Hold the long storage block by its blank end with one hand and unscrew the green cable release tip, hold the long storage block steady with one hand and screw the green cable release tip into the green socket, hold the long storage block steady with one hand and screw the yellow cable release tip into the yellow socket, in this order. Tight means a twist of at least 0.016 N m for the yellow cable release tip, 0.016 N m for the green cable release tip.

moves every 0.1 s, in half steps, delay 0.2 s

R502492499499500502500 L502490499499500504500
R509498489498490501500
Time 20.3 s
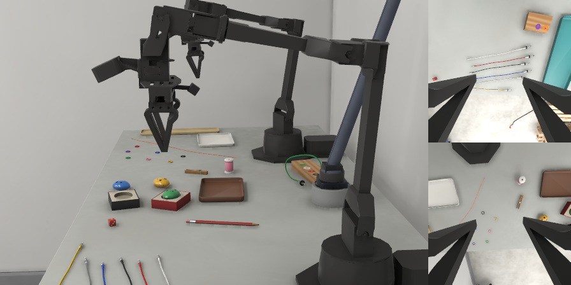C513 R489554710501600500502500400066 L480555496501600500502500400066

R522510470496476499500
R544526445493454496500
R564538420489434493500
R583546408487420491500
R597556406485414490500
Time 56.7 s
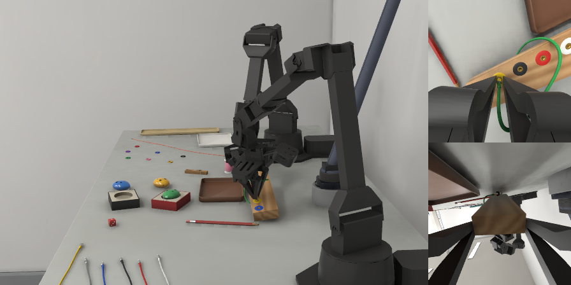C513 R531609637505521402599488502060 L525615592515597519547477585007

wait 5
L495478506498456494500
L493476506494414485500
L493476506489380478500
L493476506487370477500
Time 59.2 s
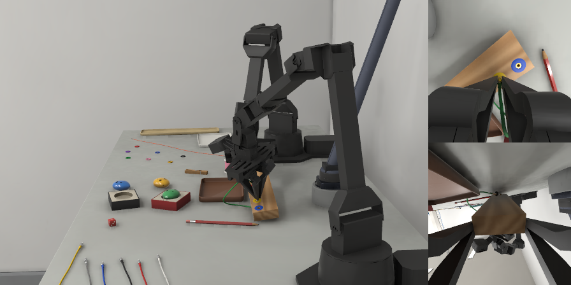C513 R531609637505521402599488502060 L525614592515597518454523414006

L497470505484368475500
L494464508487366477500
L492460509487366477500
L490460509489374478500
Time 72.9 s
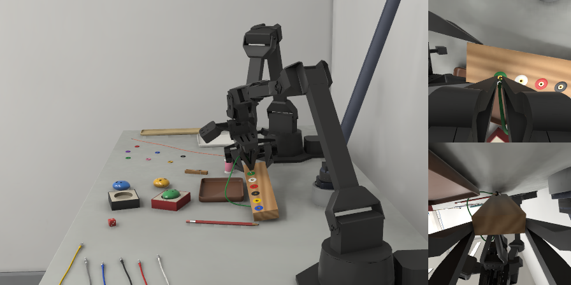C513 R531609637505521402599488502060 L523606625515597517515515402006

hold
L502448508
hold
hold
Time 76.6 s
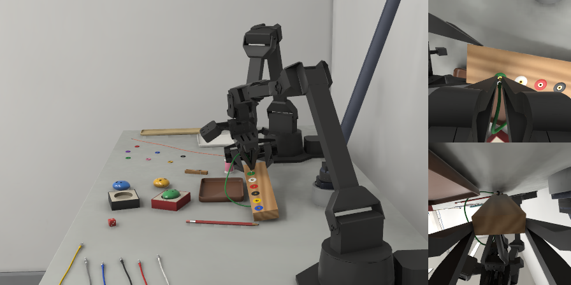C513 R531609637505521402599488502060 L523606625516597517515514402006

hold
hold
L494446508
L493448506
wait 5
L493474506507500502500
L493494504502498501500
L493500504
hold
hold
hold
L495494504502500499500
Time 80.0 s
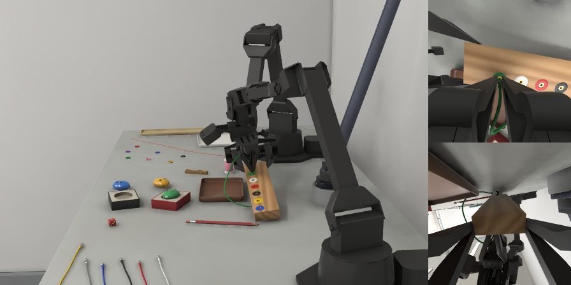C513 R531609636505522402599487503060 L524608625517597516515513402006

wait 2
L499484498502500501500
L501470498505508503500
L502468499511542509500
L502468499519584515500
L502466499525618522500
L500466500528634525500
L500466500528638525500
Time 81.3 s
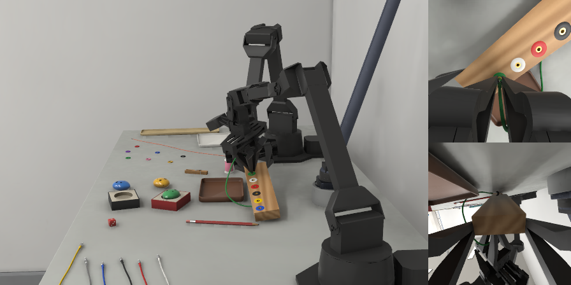C513 R531609636505521402599488503060 L524607625517597516429523433006

L498466501528638525500
L498466501528638525500
L498466499529638527500
L498466499529638527500
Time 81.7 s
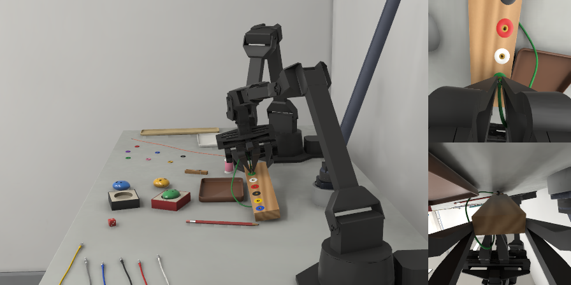C513 R531609636505521402599488503060 L524607625517597516402515515006

L498466499529638527500
L498466501529638527500
L498466501529638527500
L498466501529638527500
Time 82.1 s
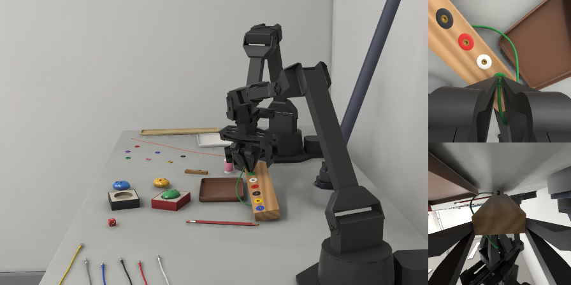C513 R531609636505521402599487503060 L524607625517597516440498580006

L498468501529638527500
L500468500529638527500
L500468500528630525500
L500468500522594518500
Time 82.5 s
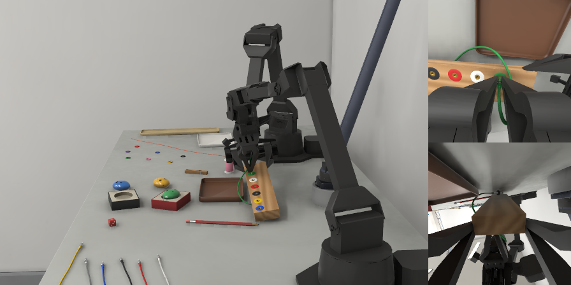C513 R531609636505521402599487502060 L524607625517597516514482597006

L500468500514554512500
hold
hold
hold
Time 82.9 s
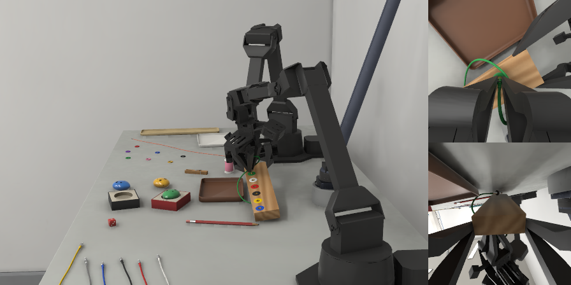C513 R531609636505521402599487503060 L524607625517597516559477577006

L501468502505502503513
hold
hold
hold
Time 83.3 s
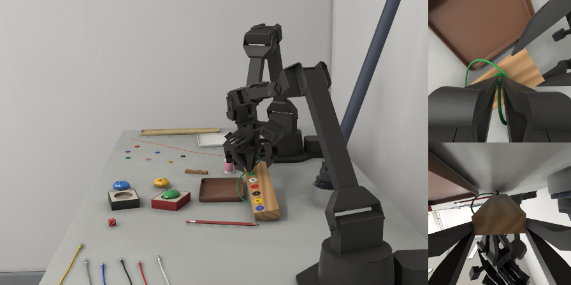C513 R531609636505521402599487503060 L524607625517597516561477576006

L501468504507498502500
L501468504501466496500
L501468504493422490500
L499468504487384483500
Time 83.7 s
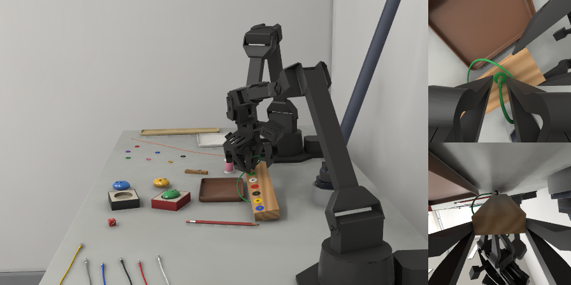C513 R531609636505521402599487503060 L524608625517597515561478576019

L499468504484366480500
L499468504483362478500
L499466504483360478500
L499466504481360478500
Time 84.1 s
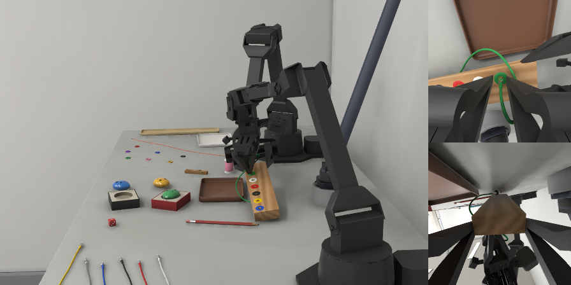C513 R531609636505521402599487502060 L524608625517597515514483598019

L499466502481358478500
L499466504481360478500
L497468505484360480500
L497468505484360480500
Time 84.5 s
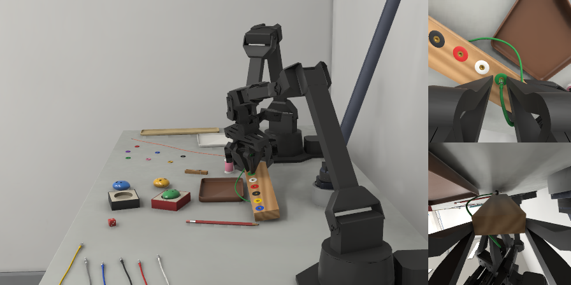C513 R531609636505521402599487502060 L524608624517597515431501573019

L497466505484358480500
L499466504484358480500
L499466504483358478500
L499466504484360480500
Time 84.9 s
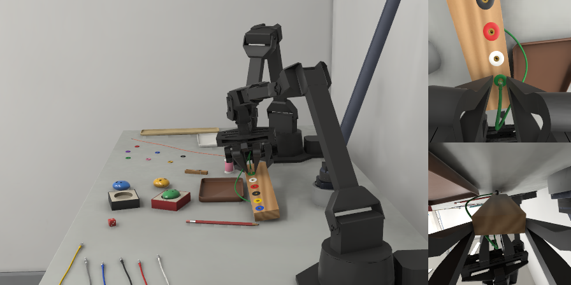C513 R531609636505521402599487502060 L524608625517597515402517502019

L499466504484360480500
L499466504484360480500
L499464504483360478500
L500464506483358478500
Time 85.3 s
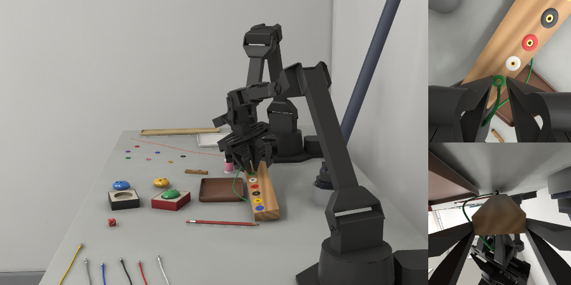C513 R531609636505521402599487502060 L524608624517597515426523437019

L500464506483358478500
L499464504484358480500
L499464504484360480500
L499466504484360480500
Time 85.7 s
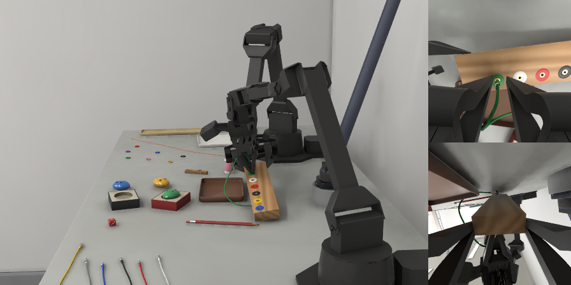C513 R531609636505521402599487502060 L524608624517597515506514401019

L499466504484362480500
L500466506489394484500
L500464506496438493500
hold
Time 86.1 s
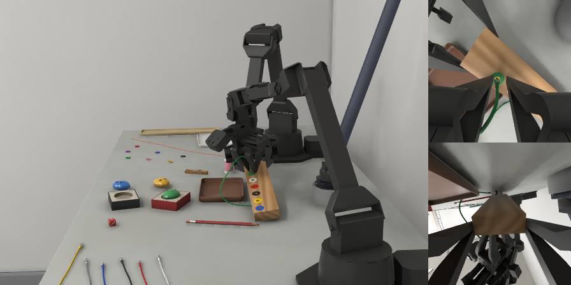C513 R531609636505521402599487502060 L524608624517597515575496434019

hold
L500464506507498502500
hold
hold
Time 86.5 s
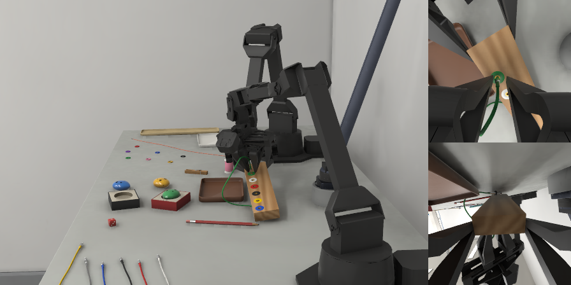C513 R531609636505521402599487502060 L524608624517597514585492448019

L498464509509498503500
L495464512
L495464512512498505500
hold
hold
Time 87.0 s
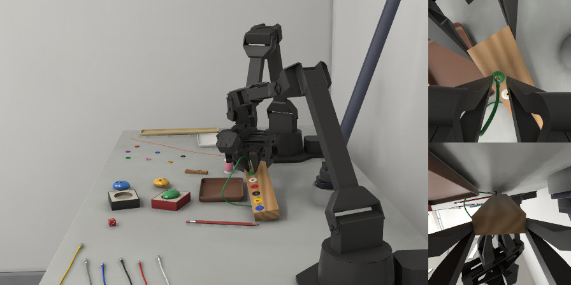C513 R531609636505521402599487502060 L524608624517597515586493449019

hold
hold
hold
hold
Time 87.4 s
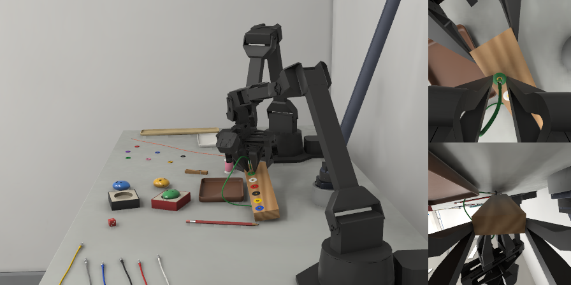C513 R531609636505521402599487502060 L524608625516597516586494449019

L499462502507500502481
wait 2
L499462502507508504500
L499462502514544511500
L499462502520588517500
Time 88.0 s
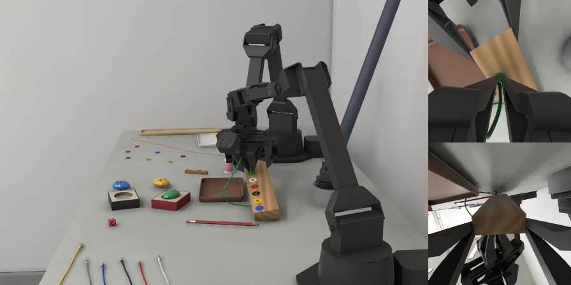C513 R531609636505521402599487502060 L524608625517597516586494449006

L499462502526622524500
L499462502529636527500
L499462502529640527500
L499462502529640527500
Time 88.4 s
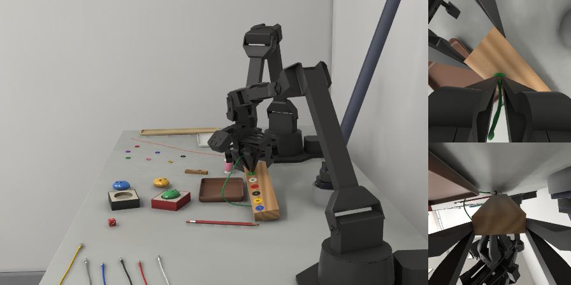C513 R531609636505521402599487503060 L524608625517597516554505416006

L499462502529642527500
L499462502529642527500
L499462502529642527500
L499462502529640527500
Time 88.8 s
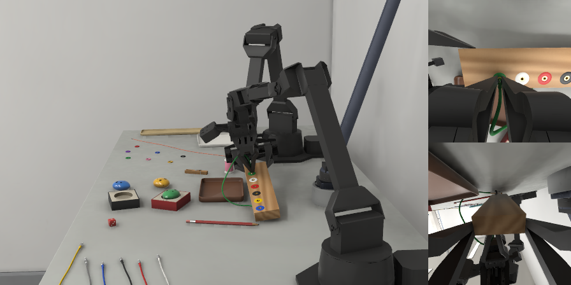C513 R531609636505521402599488503060 L524608625517597516478520405006

L499464502529640527500
L499464502529642527500
L499464502529642527500
L499464502529642527500
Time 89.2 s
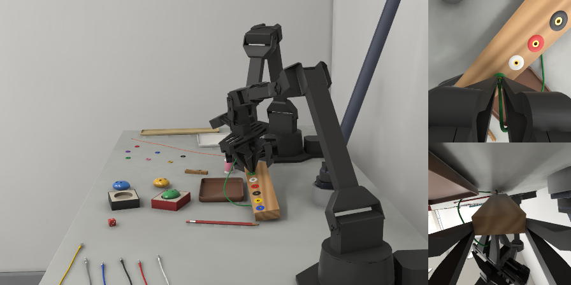C513 R531609636505521402599488503060 L524608625517597516415523452006

L499464502529642527500
L499464502529642527500
L499464502529642527500
L497466503529640527500
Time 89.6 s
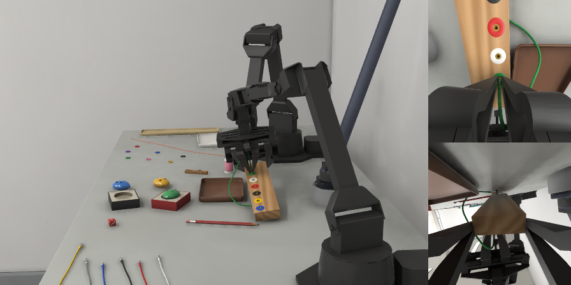C513 R531609636505521402599488503060 L524608625517597516403513520006

L497466503529640529500
L497466503529640529500
R493486498 L497466503529642529500
L497466503529642527500
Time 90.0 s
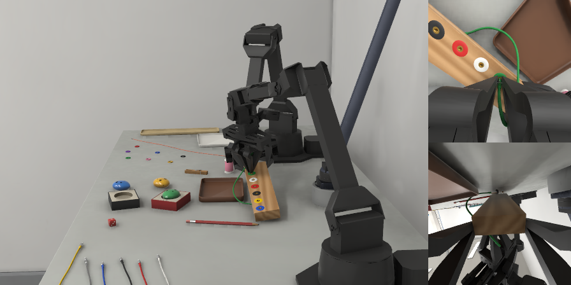C513 R531608636505521402599487503060 L524608625517597516446496584006

L497466503529642527500
L499466502528634525500
L499466502523596520500
L499466502516554512500
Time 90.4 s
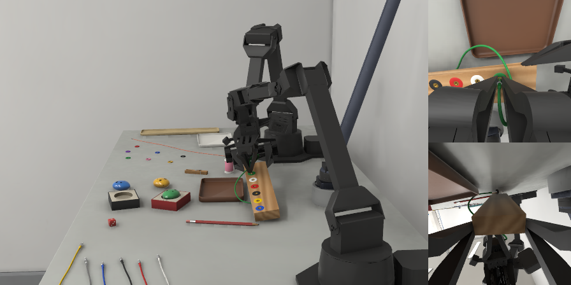C513 R531608636505521402599488503060 L524608625517597516533480592006

hold
hold
L499466504507502502513
hold
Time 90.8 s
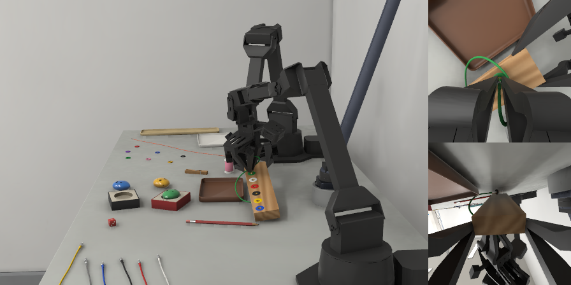C513 R531608636505521402599488503060 L524608625517597515561477576006

hold
hold
hold
L497466505503474497500
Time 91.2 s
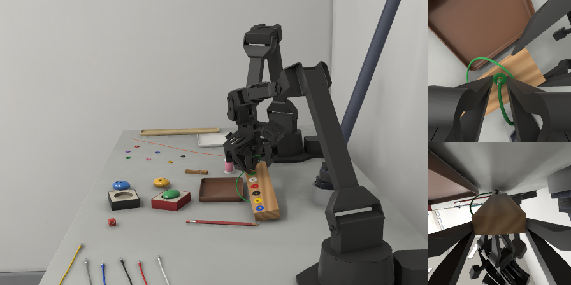C513 R531608636505521402599488503060 L524608625517597515562478575019

L497466505495430491500
L497466505489390484500
L497464505486368479500
L497464505485362477500
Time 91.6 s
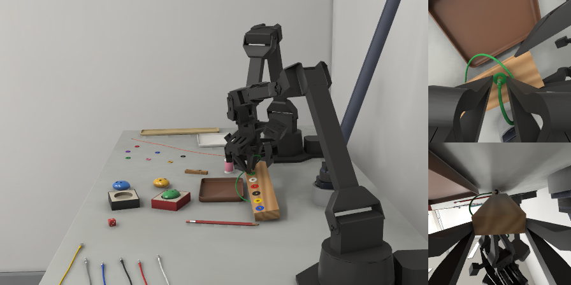C513 R531608636505521402599488503060 L524608625517597515545479587019

L497464505483360478500
L497464505483358478500
L497464505483358478500
L495464506483358478500
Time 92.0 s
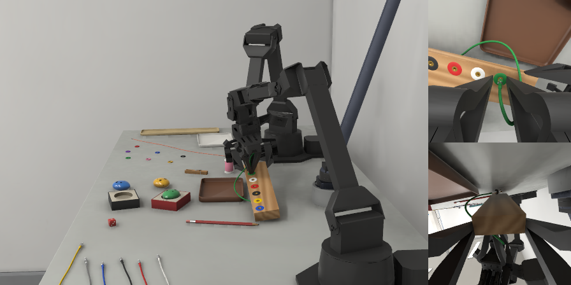C513 R531608636505521402599488503060 L524608625517597515460493591019

L495464506486360479500
L495464506486360479500
L495464506486358479500
L497464505483358478500
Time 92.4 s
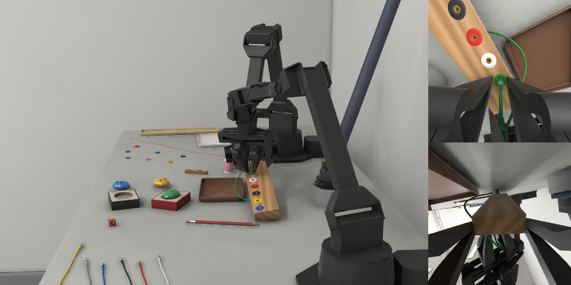C513 R531608636505521402599488503060 L524608625517597515407511535019

L497464503483358478500
L497466503483358478500
L495466506483358478500
L495466506483358478500
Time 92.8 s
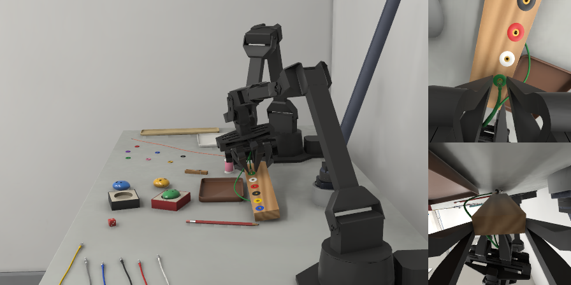C513 R531608636505521402599488503060 L524608625517597515412522457019

L497466505485360477500
L495466506485360477500
L495466506485358477500
L495466506483358478500
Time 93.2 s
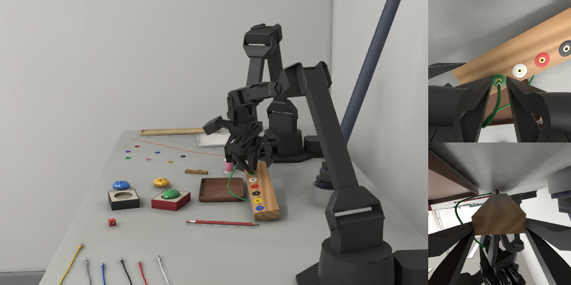C513 R531608636505521402599488503060 L524608625517597515472520406019

L495466506483358478500
L495466506483358478500
L495466506483360478500
L495466506489386483500
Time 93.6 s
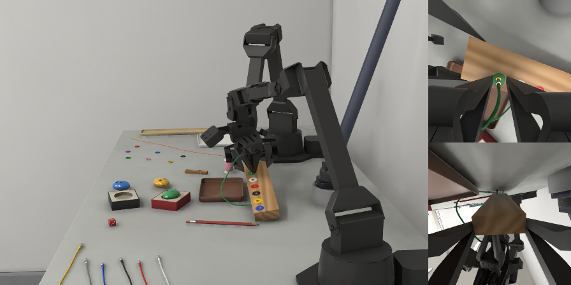C513 R531608636505521402599488503060 L524608625517597515550505413019

L495466506495428491500
hold
hold
hold
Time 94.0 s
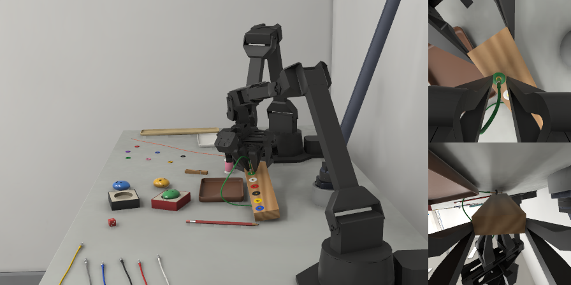C513 R531608636505521402599488503060 L524608625517597515584494447019

hold
hold
hold
L497466505507500502481
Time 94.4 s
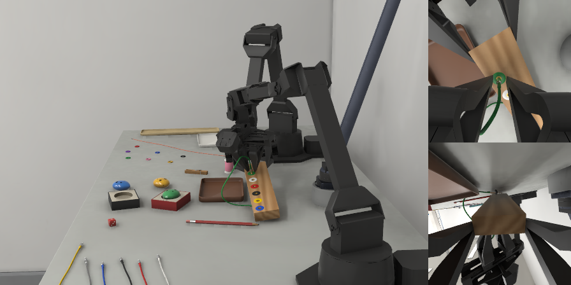C513 R531608636505521402599488503060 L524608625517597515586493449019

hold
L497464505
L497464505507508504500
L498464507514544511500
L500464506520588517500
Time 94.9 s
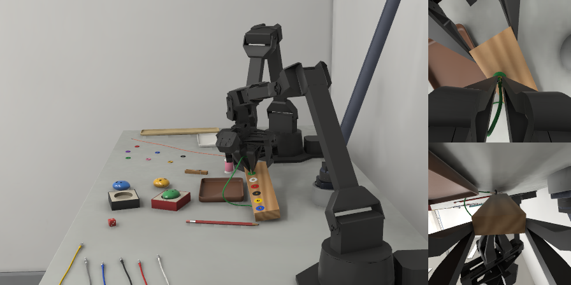C513 R531608636505521402599488503060 L524608625517597515586493449006

L500464506525622522500
L500466506528636525500
L500466506530640524500
L500468506530642524500
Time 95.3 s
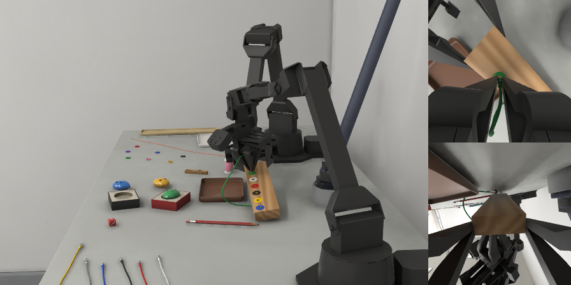C513 R531608636505520402599488503060 L523607625517597515554504416006

L500468506530642524500
L499468504529642527500
L499470504529640527500
L499470504529640527500
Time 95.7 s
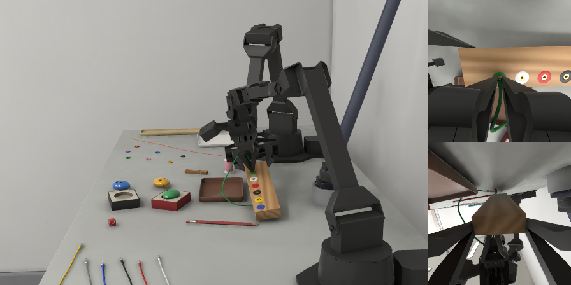C513 R532608636506520402599488503060 L524607625517597515477519405006

L497470505529642527500
L497470503529642527500
L497470503529642527500
L497470503528640525500
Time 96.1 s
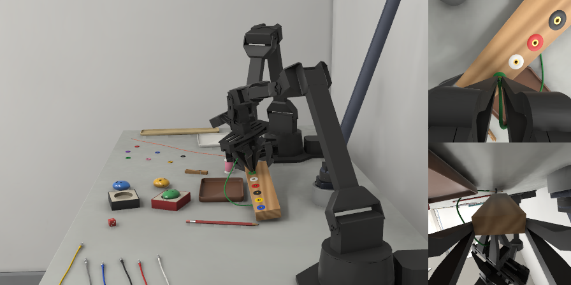C513 R532608636506520402599488503060 L524607625517597515415522453006

L494470502528640525500
L494470502528640525500
L495470504529642527500
L495470504529640527500
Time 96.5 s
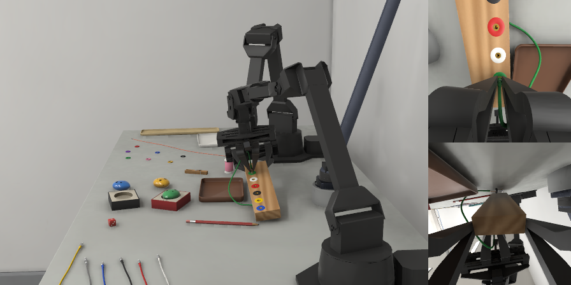C513 R531608636505520402599488503060 L524607625517597515405512530006

L495468504529640527500
L494468502529640527500
L494468502528642525500
L496470501530642524500
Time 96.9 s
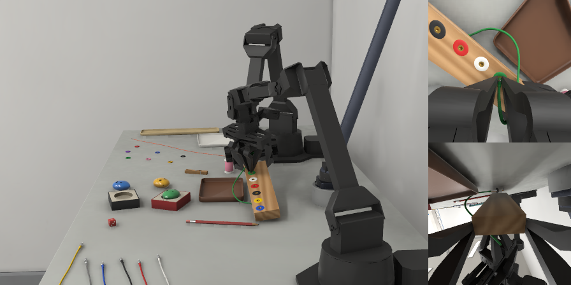C513 R531608636505520402599487502060 L524607625517597515455494589006

L497468503530640524500
L497468503528634525500
L497468505522596518500
L497468505516554512500
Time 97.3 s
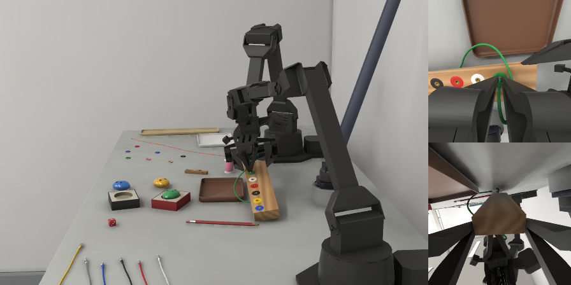C513 R531608636505520402599488502060 L524607625517597515532480593006

hold
hold
hold
L499468504507502502500
